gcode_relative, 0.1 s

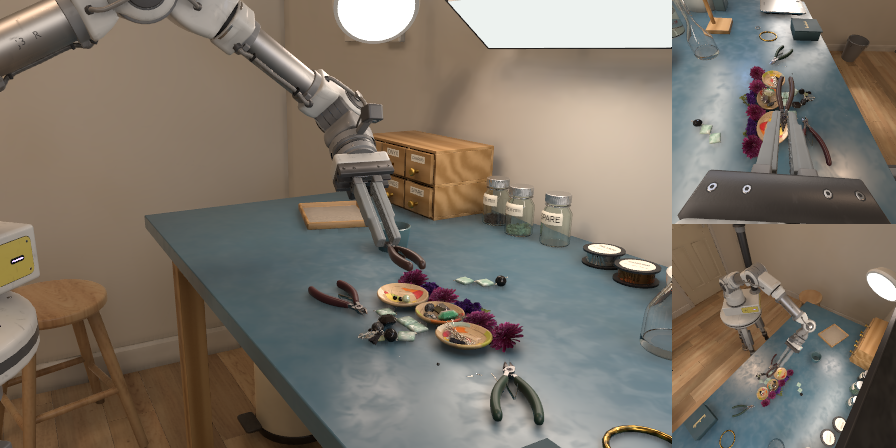R 567 278 87, 47 -65 -59, -81 -59 0, 10. Camera 746 -500 329, -29 92 -27, 95 30 -1

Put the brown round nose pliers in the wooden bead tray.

G91 G1 X-12.1 Y20.1 Z0.1 A0.0 B0.2 C3.3 S0.0
